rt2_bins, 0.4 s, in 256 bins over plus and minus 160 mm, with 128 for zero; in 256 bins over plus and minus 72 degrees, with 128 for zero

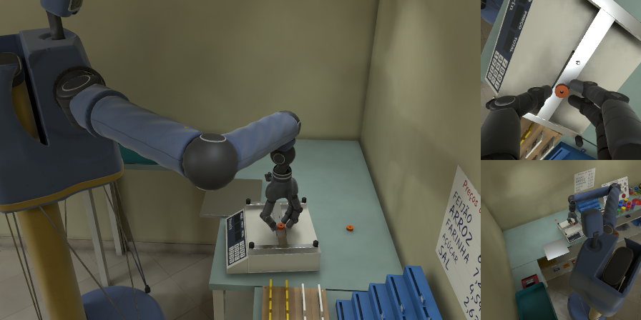R 578 -534 127, 1 0 -100, 100 2 1, 28, tips 0 -26 176, 15 24 178, -15 24 178. Base. Camera -79 -1553 1048, 39 78 -49, 89 -45 -1

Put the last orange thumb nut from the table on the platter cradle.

0 147 127 155 127 128 160 208 128 128 128 128 129 128 128 128 128 128 128 128
